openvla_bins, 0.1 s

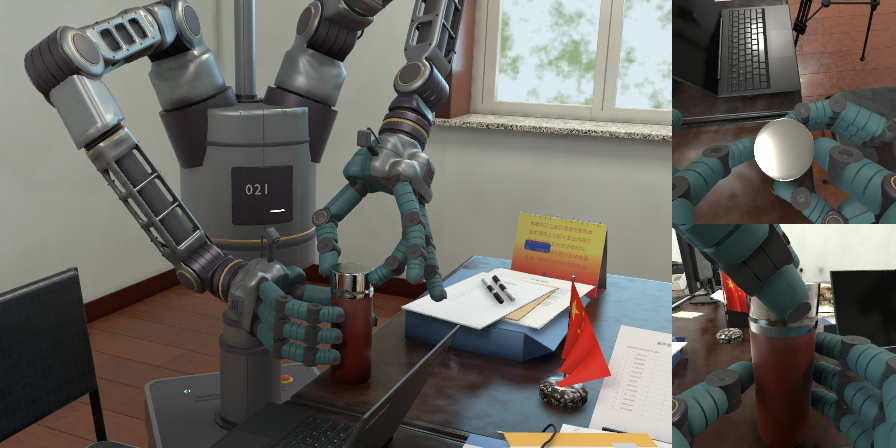R 15 167 1319, 78 24 -58, -63 18 -76, 61, tips 0 -46 231, 37 42 234, 0 43 234, -37 43 234. L 31 68 1293, -34 88 -32, -84 -13 52, 61, tips 0 47 231, 37 -125 232, 0 -43 234, -37 -136 228. Camera 1319, 1 -97 -23

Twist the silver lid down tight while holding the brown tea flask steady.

128 128 128 128 128 128 58 128 128 128 128 128 128 128 128 128 128 128 128 129 128 128 129 142 132 59 128 128 128 128 128 128 128 128 128 128 128 128
